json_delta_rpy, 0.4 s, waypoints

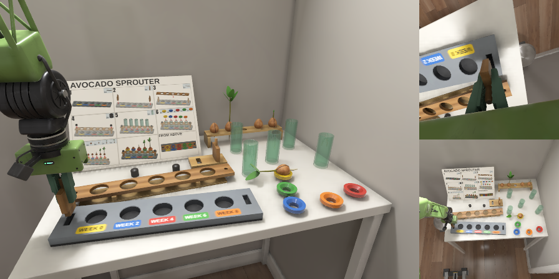R 674 156 63, 0 -1 -100, -38 92 -1, 11. Base. Camera 323 -251 402, 89 21 -40, 23 -97 -1

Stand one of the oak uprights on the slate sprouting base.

{"arm": {"position": {"x": -6.6, "y": 4.1, "z": -5.7}, "rotation": {"roll": 0.2, "pitch": 0.2, "yaw": 0.1}, "grip": 0.00}, "base": {"forward": -0.1, "left": -0.1, "turn_left": 0.0}}
